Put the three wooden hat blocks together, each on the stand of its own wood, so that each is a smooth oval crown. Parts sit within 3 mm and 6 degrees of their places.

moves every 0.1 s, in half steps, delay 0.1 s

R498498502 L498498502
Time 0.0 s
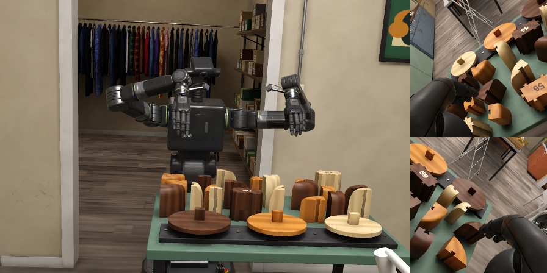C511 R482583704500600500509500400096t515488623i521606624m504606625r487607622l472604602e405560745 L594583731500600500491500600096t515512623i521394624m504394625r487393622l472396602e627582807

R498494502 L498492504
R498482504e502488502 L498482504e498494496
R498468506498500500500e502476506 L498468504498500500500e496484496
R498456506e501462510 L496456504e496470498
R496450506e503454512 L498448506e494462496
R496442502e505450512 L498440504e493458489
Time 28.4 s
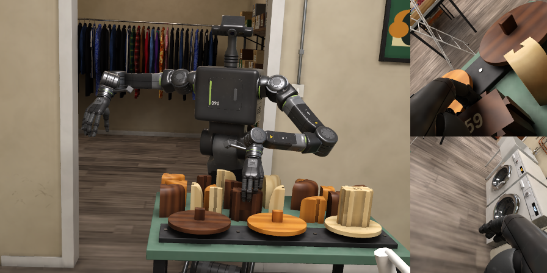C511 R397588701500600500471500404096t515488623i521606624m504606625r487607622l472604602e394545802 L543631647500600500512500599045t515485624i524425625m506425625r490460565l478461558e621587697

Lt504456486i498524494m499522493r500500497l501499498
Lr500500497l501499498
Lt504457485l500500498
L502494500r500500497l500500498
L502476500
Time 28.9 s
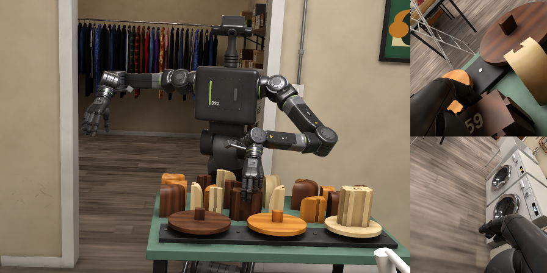C511 R397588701500600500471500404096t515488623i521606624m504606625r487607622l472604602e394545802 L543631647500600500512500599044t515485624i524426625m506426625r490460561l479460554e621587697

L502452500500500500500t505456485r500499497l500499498
L500418498
L498396498e494464468
L494384494r499499498l500499499e487458461
L491386489500498500500e477460460
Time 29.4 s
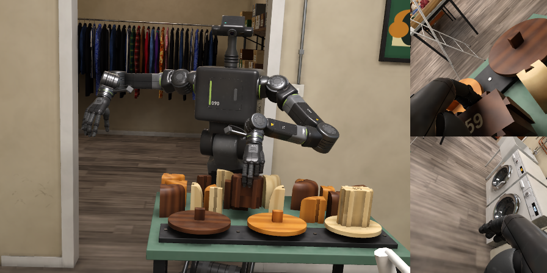C511 R397588701500600500471500404096t515488623i521606624m504606625r487607622l472604602e394545802 L542617647500600500512500599044t515485624i525426625m506426625r491459558l479459552e621583693

L481390481e461464457
L470402470500496500500e447466454
L449436450500494500500r500498499l500500499e427474453
L433470433500492500500
L421494426500492500500
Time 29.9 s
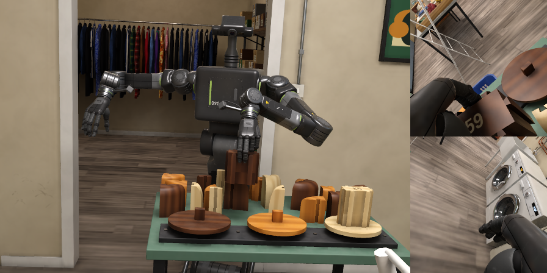C511 R397588701500600500471500404096t515488623i521606624m504606625r487607622l472604602e394545802 L534593638500600500509500600044t515485624i525426625m506426625r490457556l478458551e610574683

L419498424500492500500
L421500424500492500500
L421502422498490500500
L423508424498490502500
L425512425498492502500
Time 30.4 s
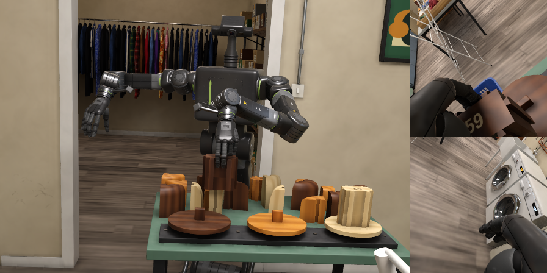C511 R396589700500600500471500404096t515488623i521606624m504606625r487607622l472604602e394545802 L516593621501600502502498600044t515485624i525426625m506426625r490457555l478458551e585570675

L434524435498492502500
L446534448496494500500
L472538470496496500500
L493532487
L504520498
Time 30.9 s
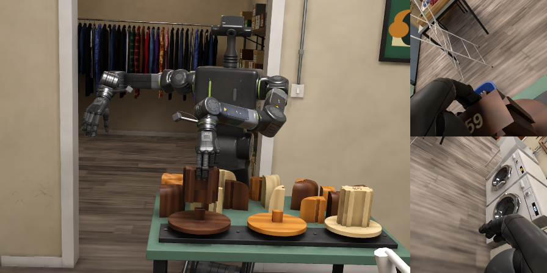C511 R396589700500600500471500404096t515488623i521606624m504606625r487607622l472604602e394545802 L500600606501600501496499600044t515485624i525426625m506426625r490457555l478458551e564565675

hold
hold
hold
hold
hold
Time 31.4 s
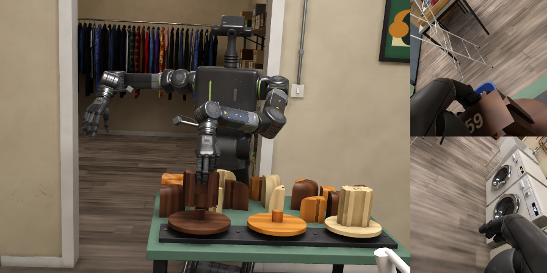C511 R397588701500600500471500404096t515488623i521606624m504606625r487607622l472604602e394545802 L500603606501600500496500600044t515485624i525426625m506426625r490457555l478458551e564567676

L504498502
L504502502e502496498
L504506500
L504508500
L504508500
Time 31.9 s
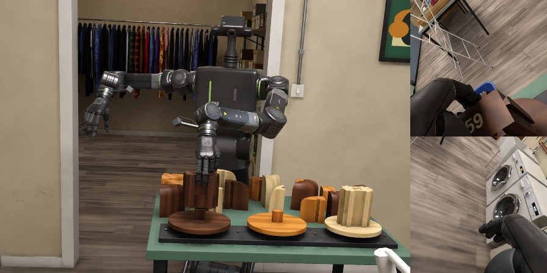C511 R397589701500600500471500404096t515488623i521606624m504606625r487607622l472604602e394545802 L500604606501600500496500600044t515485624i525426625m506426625r490457555l478458551e564567676

L504506502
L504502502
L504502502
L502502500
L502504500
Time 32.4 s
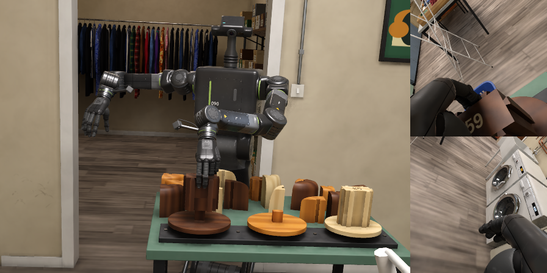C511 R397588701500600500471500404096t515488623i521606624m504606625r487607622l472604602e394545802 L500607606501600500496500600044t515485624i525426625m506426625r490457555l478458551e565568676

L502504502
L504506504
L504506502
L504506502
hold
